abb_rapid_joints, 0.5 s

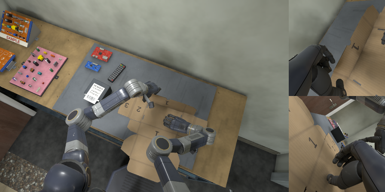R joints -36 67 113 74 -22 -113 -155, 488 -39 903, 29 52 -81, -20 86 47, 27, tips 18 23 125, 21 65 125, 4 65 125, -12 65 122, -28 67 109. L joints 32 60 -67 82 51 -73 9, 574 104 982, -7 3 -100, -85 51 8, 26, tips 16 -19 107, 16 -76 108, 6 -44 74, -10 -40 66, -22 -39 60. Torso joints 643. Base. Camera 196 -2 1949, 35 14 -93, 37 -93 0
T_ROB_R: MoveAbsJ [-35.8,66.6,112.9,74.0,-21.6,-112.6,-155.3], vmax, fine, tool0;
T_ROB_R: g_MoveTo 27.4;
T_ROB_R: Set_thumb [18.0,22.5,124.9];
T_ROB_R: Set_index [20.8,65.0,125.1];
T_ROB_R: Set_middle [4.0,64.8,125.4];
T_ROB_R: Set_ring [-12.4,65.3,121.8];
T_ROB_R: Set_little [-27.9,67.1,109.1];
T_ROB_L: MoveAbsJ [31.8,59.7,-66.8,82.5,51.3,-73.5,8.6], vmax, fine, tool0;
T_ROB_L: g_MoveTo 26.2;
T_ROB_L: Set_thumb [16.5,-18.5,106.9];
T_ROB_L: Set_index [16.2,-75.6,107.7];
T_ROB_L: Set_middle [6.2,-43.8,74.2];
T_ROB_L: Set_ring [-9.9,-40.1,66.4];
T_ROB_L: Set_little [-21.7,-39.1,60.2];
Set_torso [643.4];
Set_base [0.0,0.0,0.0];

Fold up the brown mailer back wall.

T_ROB_R: MoveAbsJ [-26.9,69.6,109.5,58.5,-30.5,-108.6,-137.1], vmax, fine, tool0;
T_ROB_R: g_MoveTo 46.1;
T_ROB_R: Set_thumb [19.2,5.9,125.3];
T_ROB_R: Set_index [20.7,65.1,125.1];
T_ROB_R: Set_middle [4.1,64.5,125.8];
T_ROB_R: Set_ring [-12.4,65.5,121.8];
T_ROB_R: Set_little [-27.8,66.9,109.0];
T_ROB_L: MoveAbsJ [56.6,50.9,-68.0,96.8,68.5,-72.8,-24.5], vmax, fine, tool0;
T_ROB_L: g_MoveTo 26.4;
T_ROB_L: Set_thumb [16.4,-18.4,106.9];
T_ROB_L: Set_index [16.0,-75.4,108.4];
T_ROB_L: Set_middle [5.7,-43.3,73.9];
T_ROB_L: Set_ring [-10.0,-39.9,66.6];
T_ROB_L: Set_little [-21.4,-38.7,60.2];
Set_base [-0.2,-0.1,0.0];
